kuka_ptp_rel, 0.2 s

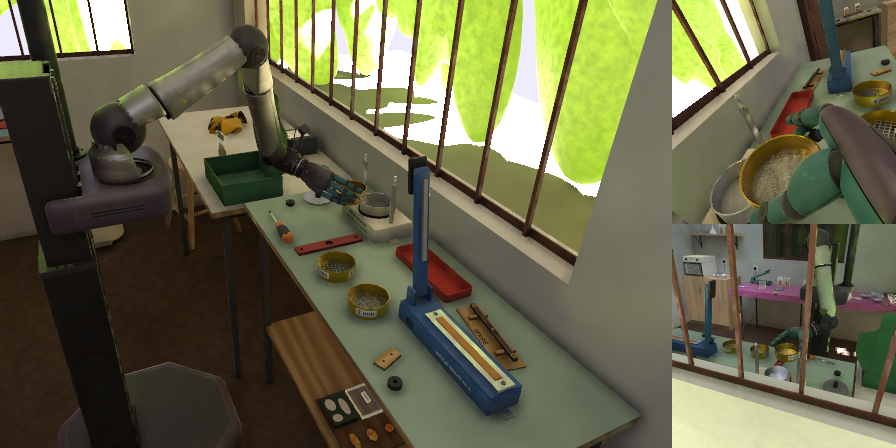R joints -6 64 15 97 65 -74 38, 646 2 142, 84 -12 -53, -5 -99 15, 96, tips 18 -9 124, 22 112 122, 3 101 123, -13 97 122, -28 111 97. Torso joints 775. Base. Camera -1 -1207 803, 39 77 -50, 90 -43 3

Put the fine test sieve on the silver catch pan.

PTP_REL {A1 0.41, A2 1.93, A3 -0.37, A4 -6.05, A5 0.28, A6 2.24, A7 -3.86}
GRIP(85.6)
